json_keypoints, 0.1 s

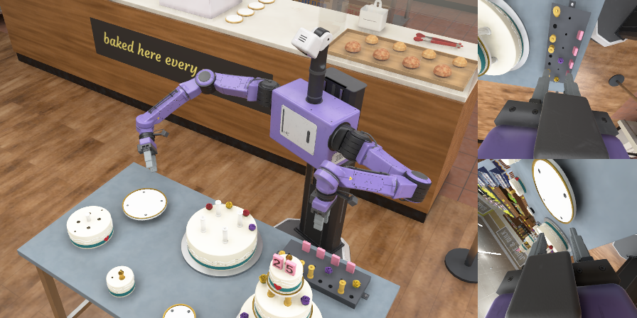R 598 -393 838, 37 78 -51, -46 -32 -83, 48. L 402 395 1001, 1 -1 -100, -95 -31 0, 32. Base. Camera 1371 1136 2202, -50 -61 -62, -78 63 1
{"right": {"points": [553.5, -486.1, 899.1, 613.5, -382.1, 865.7, 582.1, -404.0, 809.8]}, "left": {"points": [401.6, 396.0, 1121.2, 377.9, 387.0, 1001.1, 427.1, 402.8, 1001.3]}, "base": [0.0, 0.0, 0.000]}

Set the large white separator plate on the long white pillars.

{"right": {"points": [550.7, -487.2, 870.3, 616.0, -384.5, 843.6, 584.3, -401.6, 786.2]}, "left": {"points": [401.0, 399.7, 1121.4, 376.7, 391.6, 1001.3, 425.8, 407.4, 1001.4]}, "base": [-0.1, 0.0, 0.000]}
